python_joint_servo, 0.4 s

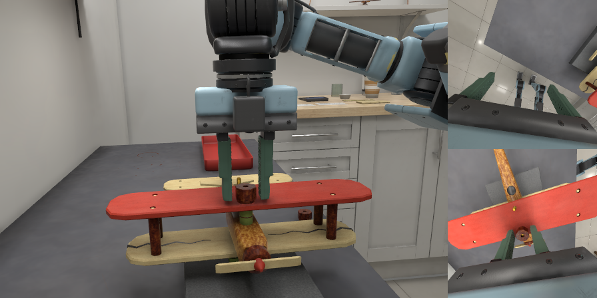R joints 145 26 -105 90 -71 85 168, 544 -117 145, 0 0 -100, -95 30 -1, 33. L joints 145 42 -90 113 -69 97 -108, 445 169 202, 0 0 -100, 0 -100 0, 110. Torso joints 326. Base. Camera 713 254 288, -35 -91 -22, -93 36 -3
right.servo_j([2.522, 0.453, -1.832, 1.576, -1.231, 1.488, 2.938])
right.gripper.move(0.033)
left.servo_j([2.531, 0.725, -1.571, 1.965, -1.197, 1.694, -1.877])
left.gripper.move(0.110)
torso.move(0.326)
base.move(0.000, 0.000, 0.000)

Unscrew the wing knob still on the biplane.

right.servo_j([2.522, 0.453, -1.832, 1.576, -1.232, 1.487, 2.947])
right.gripper.move(0.000)
